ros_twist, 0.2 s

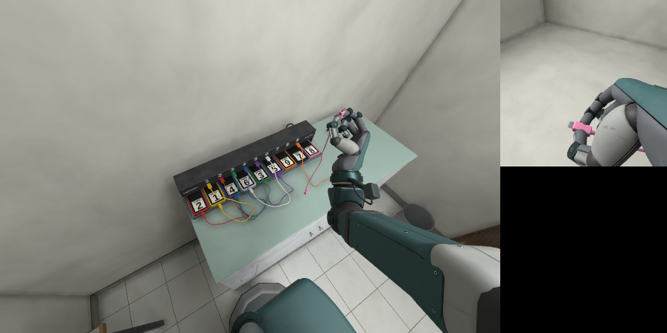R 313 431 514, -12 84 53, 99 14 0, 2, tips 18 34 106, 19 57 108, 6 46 62. Base. Head 60 55. Camera -25 236 784, 29 50 -82, 87 -50 0

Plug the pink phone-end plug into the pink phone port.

twist: {linear: {x: -0.002, y: 0.001, z: 0.000}, angular: {x: 0.00, y: 0.00, z: 0.00}}
gripper: {position: 0.000}
thumb: {thumb_x: 0.000, thumb_y: 0.000, thumb_z: 0.000}
index: {index_x: 0.000, index_y: 0.000, index_z: 0.000}
middle: {middle_x: 0.000, middle_y: 0.000, middle_z: 0.000}
cmd_vel: {linear: {x: -0.248, y: 0.000}, angular: {z: 0.00}}
head: {pan: 0.00, tilt: 0.00}
